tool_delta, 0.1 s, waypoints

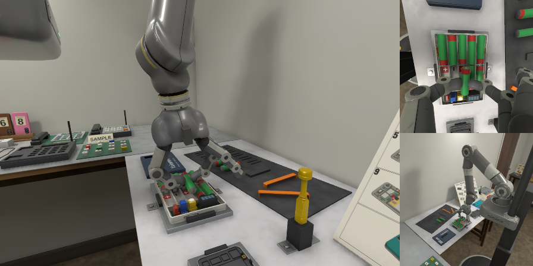R -31 219 439, 10 98 16, 94 -14 31, 10, tips 0 -20 158, 30 110 168, 0 14 160, -30 112 167. Camera 270, -1 24 97, 100 3 0

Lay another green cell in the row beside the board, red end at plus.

R496495508501501496490t500502499i500500500m500497498r500499501
